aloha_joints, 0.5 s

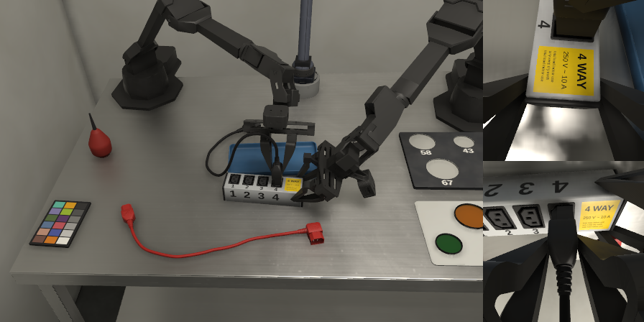R joints 59 41 59 -29 64 65, 447 -8 84, 52 2 -85, -4 100 0, 21. L joints 38 37 83 48 41 98, 452 39 28, 4 -65 -76, -100 -5 0, 50. Camera 1181 110 762, -73 -19 -66, -20 98 -6
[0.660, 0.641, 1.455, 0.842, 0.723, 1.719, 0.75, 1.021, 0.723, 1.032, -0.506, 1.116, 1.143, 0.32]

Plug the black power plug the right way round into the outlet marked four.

[0.660, 0.641, 1.455, 0.842, 0.723, 1.719, 0.69, 1.021, 0.724, 1.041, -0.510, 1.101, 1.148, 0.25]
